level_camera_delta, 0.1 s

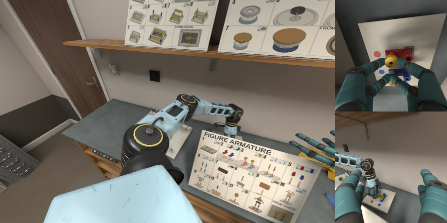R 512 318 245, -10 8 99, 100 0 10, 112, tips 19 -66 131, 19 66 131, -19 66 131, -19 -66 131. L 384 588 443, 15 98 -11, 39 4 92, 20, tips 19 18 130, 19 -18 131, -19 -6 130, -19 3 130. Base. Head 72 38. Camera 655, 0 62 78, 100 0 0

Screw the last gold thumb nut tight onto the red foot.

R500500500t500500500i500500500m500500500r500500500 L494499492500571500485t500478490i500534481m500531478r500469476 B500500500
